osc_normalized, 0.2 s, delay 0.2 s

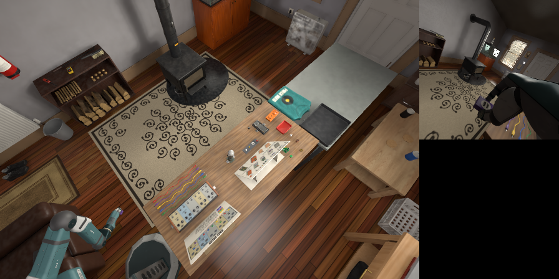R 331 -303 176, 37 -15 -92, 37 -88 30, 11, tips 16 28 124, 15 64 125, 6 45 63. Base. Camera -241 -809 1551, 36 -23 -90, -67 -74 -7

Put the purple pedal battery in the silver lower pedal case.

[-0.013, 0.011, 0.011, -0.003, -0.003, 0.000, 1.00, 0.000, 0.000, 0.000, 0.000, 0.000, 0.000, 0.000, 0.000, 0.000, 0.379, 0.000, 0.002]
